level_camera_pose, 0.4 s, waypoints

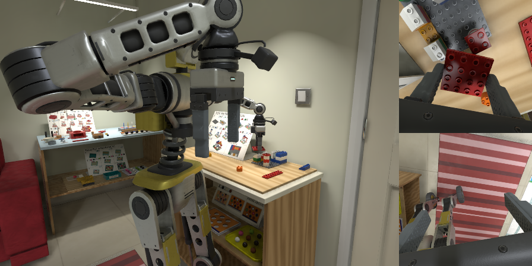R 33 91 405, 0 100 0, -52 0 -86, 110. L 320 318 1270, 0 100 0, -9 0 -100, 63. Base. Camera 442, 0 18 98, 100 2 0
R508523351500600500448500414110 L580579568500600500491500400063 B500500500

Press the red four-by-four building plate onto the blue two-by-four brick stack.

L590578571500600500512500401053
